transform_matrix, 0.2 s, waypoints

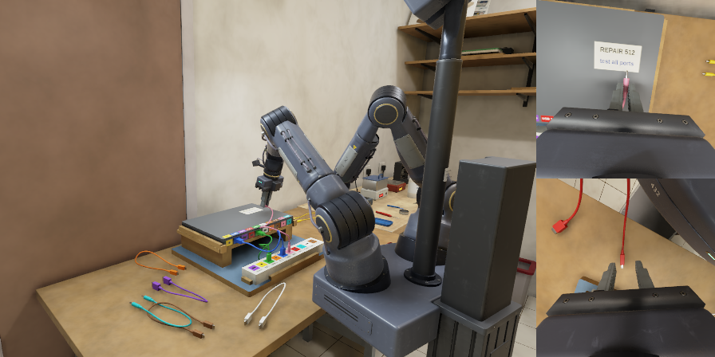R 285 -36 75, -12 -12 -99, -71 71 0, 35. L 631 67 158, 25 6 -97, 25 -97 0, 9. Base. Camera -485 773 543, 82 -53 -21, -54 -84 2
right matrix: -0.696 -0.708 -0.121 0.285 -0.698 0.706 -0.117 -0.036 0.168 0.003 -0.986 0.075; gripper: 0.035
left matrix: 0.936 0.247 0.250 0.631 0.239 -0.969 0.064 0.067 0.258 0.000 -0.966 0.158; gripper: 0.009
base: 0.000 0.000 0.000

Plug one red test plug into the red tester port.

right matrix: -0.666 -0.737 -0.116 0.285 -0.726 0.676 -0.124 -0.037 0.170 0.002 -0.986 0.072
left matrix: 0.935 0.250 0.251 0.631 0.242 -0.968 0.066 0.066 0.259 -0.001 -0.966 0.158; gripper: 0.000
base: 0.001 0.000 0.000
